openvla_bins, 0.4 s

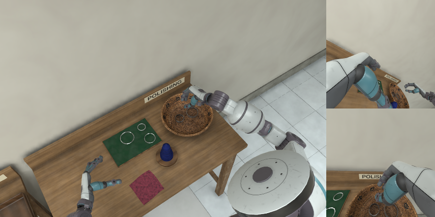R 124 -36 1757, -47 47 74, -24 -88 40, 23, tips 22 36 153, 30 79 155, 6 80 155. L -245 278 1407, 73 -37 57, 66 62 -43, 119, tips 21 14 152, 30 -130 154, 6 -130 154. Base. Camera 1619, -4 -57 -82

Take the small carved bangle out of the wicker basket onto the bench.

128 144 172 153 164 101 24 129 137 125 128 122 126 128 125 127 143 150 180 129 144 182 255 128 128 128 128 128 128 128 128 128 128 128 128
